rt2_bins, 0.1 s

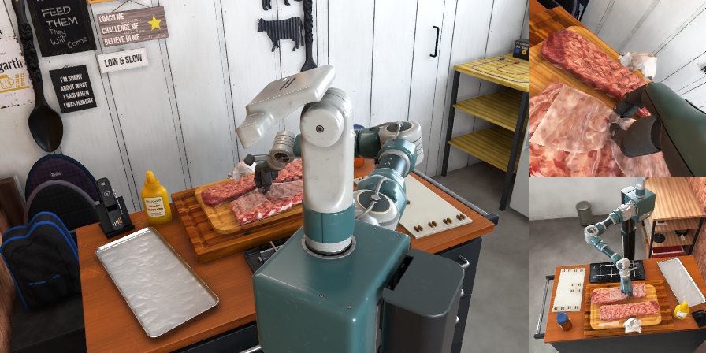R 542 -497 94, 4 4 -100, 87 -49 2, 2, tips 17 48 119, 23 65 125, 6 65 125, -10 43 56, -22 42 51. Base. Camera -207 476 826, 53 -70 -48, -82 -57 -8

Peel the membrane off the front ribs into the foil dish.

0 128 129 131 128 128 128 255 128 127 129 128 129 129 128 128 128 128 128 128 128 128 128 128 128 128
